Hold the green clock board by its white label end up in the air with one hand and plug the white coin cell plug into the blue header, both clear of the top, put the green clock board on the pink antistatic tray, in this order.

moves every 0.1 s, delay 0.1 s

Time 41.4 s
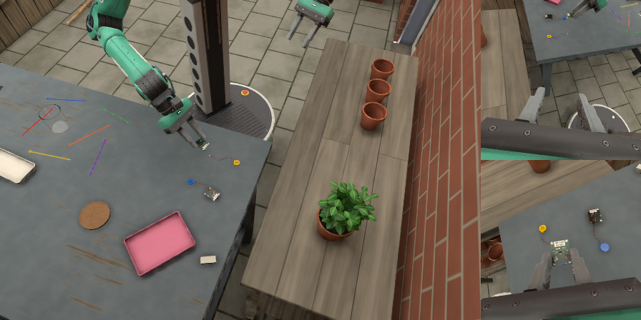C557 R469702399560573466447505416029e383668493 L541666469451571449427500569050e592667578

R529488525500483492500
R529489525501482492500e501499493
R528488525501482492500
R528488525501483492500
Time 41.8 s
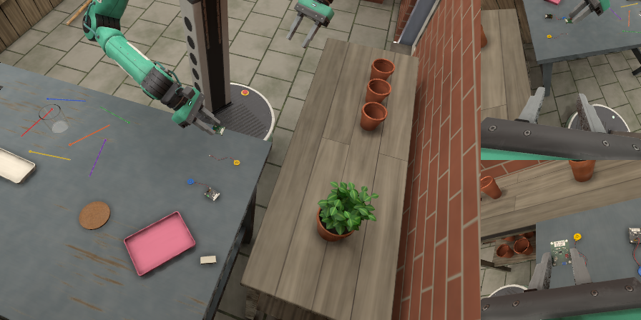C557 R481697410574565484470510405029e381666490 L541665469451571449427500569050e592667578

R527488525500483492500
R527488526500482492500
R527488526500482492500
R527487526501483492500
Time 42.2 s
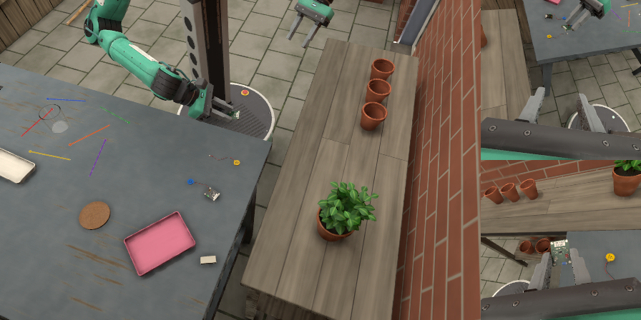C557 R493693420582557503496512401029e384667486 L541666469451571449427500569050e592667578

R527487526501483492500e516507491
R526488526500483492500e518508491
R526488526500483492500e519507489
R525488526501482492500e520506488
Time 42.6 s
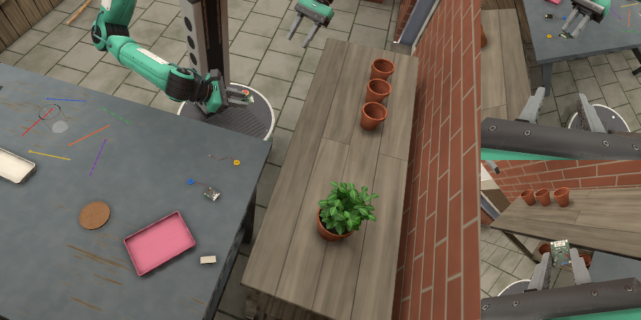C557 R504688431585547524521512403029e390669482 L541666469451571449427500569050e592667578

R525488526501482492500e522506487
R525488526500483492500e523506488
R525487526500483492500e525506488
R524487526500483492500e527506488
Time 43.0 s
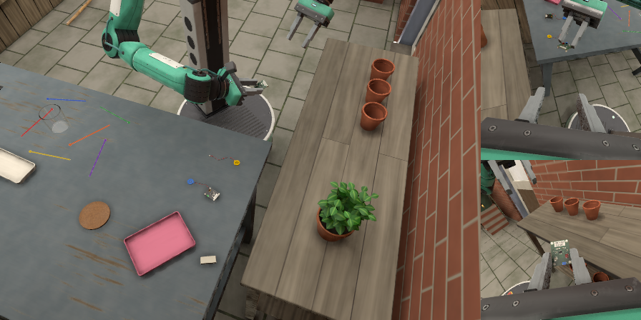C557 R514683441581537546546508412029e399671477 L541666469451571449427500569050e592667578

R524488525500483493500
R524488526501483493500
R523489526501484493500 L500499501
R522491525500488495500
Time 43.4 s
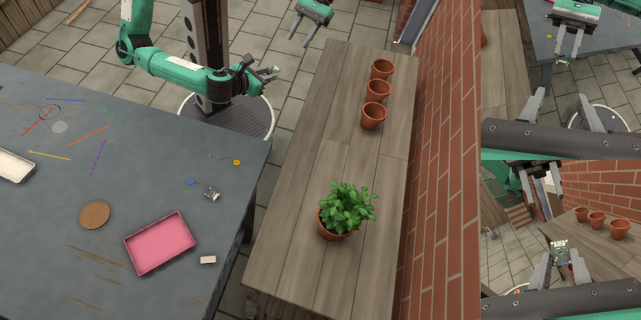C557 R524678452570529565567503426029e410674472 L541666469451571449427500569050e592668578

R521493522500493497500
R516495518
R511496513
R505498508
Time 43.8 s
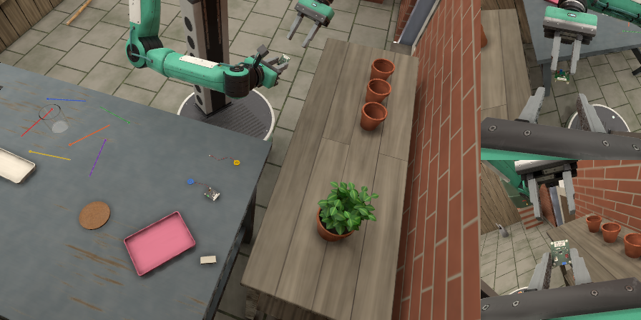C557 R532675460566526571573500432029e419675470 L541665469451571449427500569050e592667578

R502499503
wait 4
R499500501
hold
R499500501
hold
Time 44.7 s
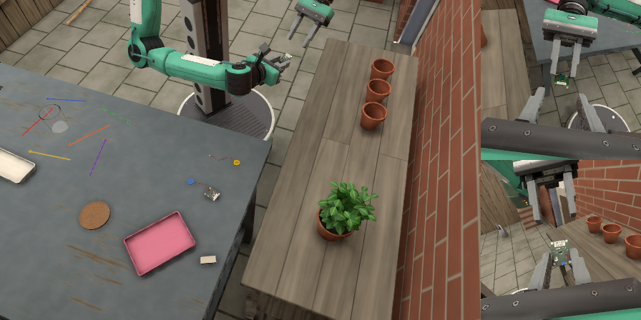C557 R533675461566526571573500432029e419675471 L541665469451571449427500569050e592667578

hold
L496503498
L492507494
L489511491
L488513489
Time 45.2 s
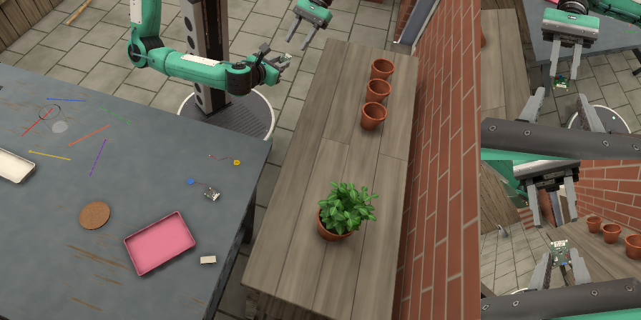C557 R533675461566526571573500432029e419675471 L539667468451571449427500569050e591668577

L489512491
L492509494
L495506496
L496504498
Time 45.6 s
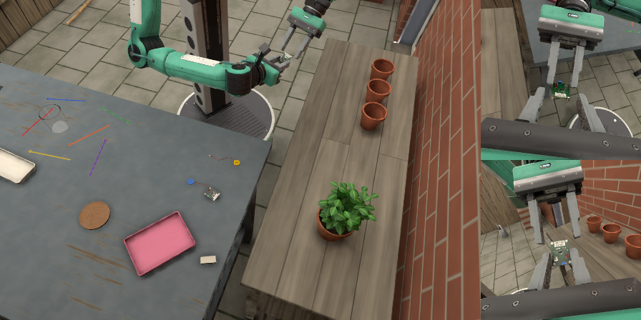C557 R533675461566526571573500432029e419675471 L535672464451571449427500569050e587670574

L497502499
hold
hold
L500499501500500500469
